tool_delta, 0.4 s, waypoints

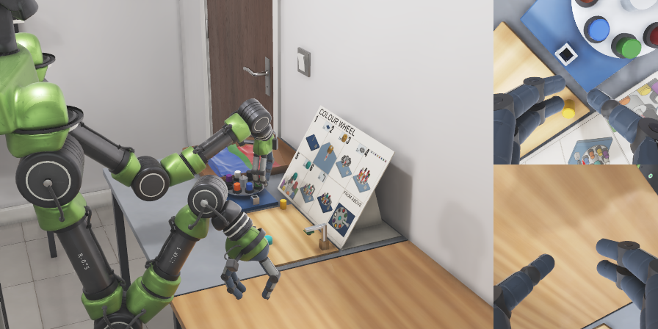R -6 829 1223, 8 100 4, -94 7 32, 40, tips 0 -29 145, 12 27 146, -12 28 147. L 34 876 1885, -1 100 0, 40 1 92, 20, tips 0 19 146, 12 -18 146, -12 -18 147. Base. Camera 972, -1 40 92, 100 2 0

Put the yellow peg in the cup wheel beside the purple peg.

R500500500500500500499t500500500i500499500m500500500 L436496532499500519501t500499500i500500500m500500500 B500500500
